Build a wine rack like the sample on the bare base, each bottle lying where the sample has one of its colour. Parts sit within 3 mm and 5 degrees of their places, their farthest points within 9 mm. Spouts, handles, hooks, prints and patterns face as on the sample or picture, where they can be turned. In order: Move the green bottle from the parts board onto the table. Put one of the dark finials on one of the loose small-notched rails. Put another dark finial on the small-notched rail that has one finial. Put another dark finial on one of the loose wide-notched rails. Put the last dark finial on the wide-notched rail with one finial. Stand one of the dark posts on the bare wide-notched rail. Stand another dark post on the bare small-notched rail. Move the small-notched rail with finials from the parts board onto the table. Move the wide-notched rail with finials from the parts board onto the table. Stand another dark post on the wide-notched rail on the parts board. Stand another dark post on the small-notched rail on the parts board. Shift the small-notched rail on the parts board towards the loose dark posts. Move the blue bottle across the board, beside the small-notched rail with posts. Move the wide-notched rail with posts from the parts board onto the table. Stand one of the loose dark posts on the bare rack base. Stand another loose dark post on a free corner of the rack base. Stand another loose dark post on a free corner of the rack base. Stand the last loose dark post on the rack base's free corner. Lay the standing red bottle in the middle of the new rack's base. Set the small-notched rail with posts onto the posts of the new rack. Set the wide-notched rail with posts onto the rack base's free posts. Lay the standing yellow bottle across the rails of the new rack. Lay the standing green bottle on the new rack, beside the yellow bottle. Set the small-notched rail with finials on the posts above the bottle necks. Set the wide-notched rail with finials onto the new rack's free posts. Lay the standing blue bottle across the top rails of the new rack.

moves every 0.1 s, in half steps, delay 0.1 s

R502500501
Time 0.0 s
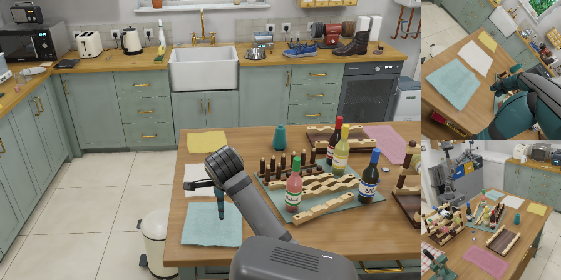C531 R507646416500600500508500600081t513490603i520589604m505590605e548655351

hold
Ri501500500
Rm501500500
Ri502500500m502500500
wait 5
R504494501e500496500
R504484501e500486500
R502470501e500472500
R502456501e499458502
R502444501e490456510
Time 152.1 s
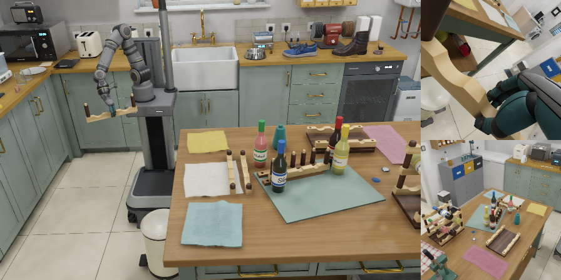C531 R358707673500600500547500412018t513525604i520555605m505555605e367616754

hold
hold
B500501500
B501504500
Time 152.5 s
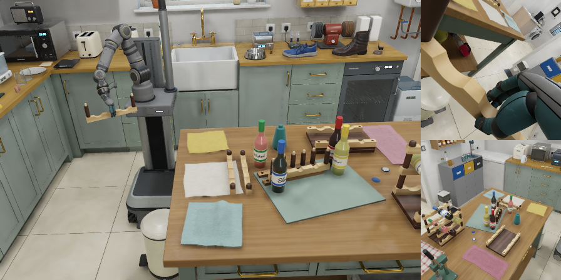C531 R358707673500600500547500412018t512525604i520555605m505555605e367616754

B502510500
B504516500
B505522500
B506527501
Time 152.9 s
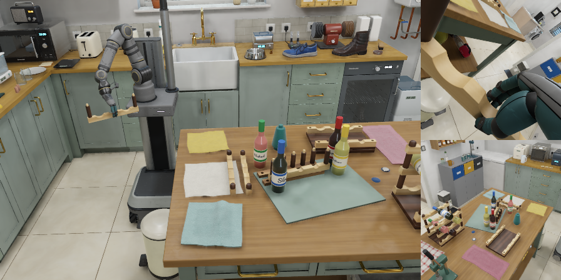C531 R362707671500600500547500412018t512525604i520555605m505555605e373616752

B507533501
B508538500
B509543500
B511547501
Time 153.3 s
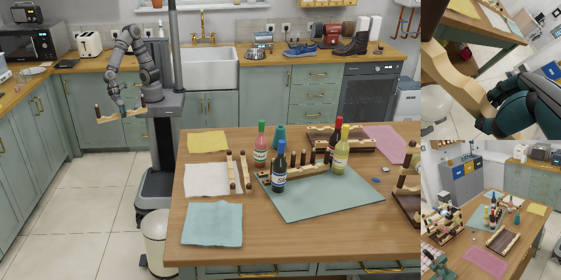C531 R375707669500600500547500412018t512525604i520555605m505555605e384616750

B512552501
B512556501
B513559501
B514562501
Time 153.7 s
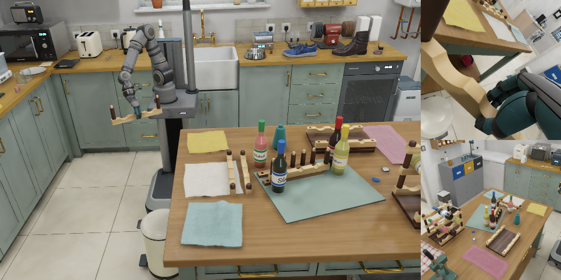C531 R398707664500600500548500412018t512525604i520555605m505555605e407616745

B515565501
B515568501
B515570501
B515571501
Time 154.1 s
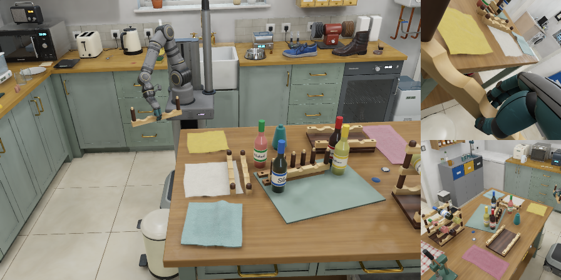C531 R430707656500600500548500412018t512525604i520555605m505555605e442616737

B516571501
B516572501
B516572501
B516572501
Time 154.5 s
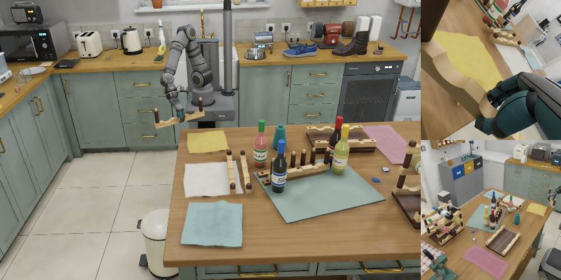C531 R462707650500600500548500412018t512525604i520555605m505555605e474616730

B516570501
B515569501
B515567501
B514564501
